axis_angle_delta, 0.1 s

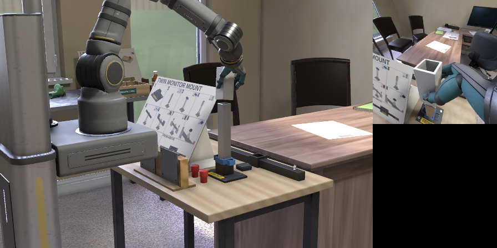R 463 -22 285, -12 60 -79, 99 -2 -16, 33, tips 14 16 104, 21 62 105, 7 62 105. Base. Camera -488 -1258 514, 53 82 -22, 84 -55 -2

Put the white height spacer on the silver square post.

position: -0.1 0.0 -0.6; rotation: 0.53 -0.47 0.71 0.1; gripper: 1.8; thumb: 0.5 4.0 -1.8; index: -0.3 -2.1 -0.6; middle: -0.2 -2.0 -0.7
base: 0.0 0.0 0.0
